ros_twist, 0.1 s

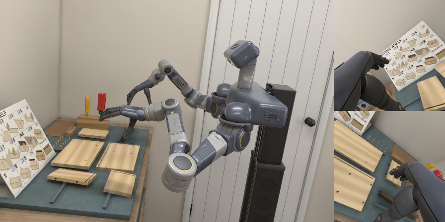R 496 -293 277, 0 0 -100, 100 0 0, 96, tips 15 -12 123, 21 106 124, 4 106 125, -13 107 122, -28 104 102. L 520 160 286, 57 0 -82, -82 0 -57, 96, tips 15 12 123, 21 -106 124, 4 -106 125, -13 -107 122, -28 -104 102. Base. Camera 268 1330 678, 5 -97 -25, -99 -8 10

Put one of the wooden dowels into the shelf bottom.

right_twist: {linear: {x: 0.004, y: -0.007, z: -0.004}, angular: {x: 0.00, y: 0.00, z: 0.00}}
right_gripper: {position: 0.096}
right_thumb: {thumb_x: 0.000, thumb_y: 0.000, thumb_z: 0.000}
right_index: {index_x: 0.000, index_y: 0.000, index_z: 0.000}
right_middle: {middle_x: 0.000, middle_y: 0.000, middle_z: 0.000}
right_ring: {ring_x: 0.000, ring_y: 0.000, ring_z: 0.000}
right_little: {little_x: 0.000, little_y: 0.000, little_z: 0.000}
left_twist: {linear: {x: 0.004, y: -0.007, z: -0.001}, angular: {x: 0.00, y: 0.00, z: 0.00}}
left_gripper: {position: 0.096}
left_thumb: {thumb_x: 0.000, thumb_y: 0.000, thumb_z: 0.000}
left_index: {index_x: 0.000, index_y: 0.000, index_z: 0.000}
left_middle: {middle_x: 0.000, middle_y: 0.000, middle_z: 0.000}
left_ring: {ring_x: 0.000, ring_y: 0.000, ring_z: 0.000}
left_little: {little_x: 0.000, little_y: 0.000, little_z: 0.000}
cmd_vel: {linear: {x: 0.149, y: -0.230}, angular: {z: 0.50}}
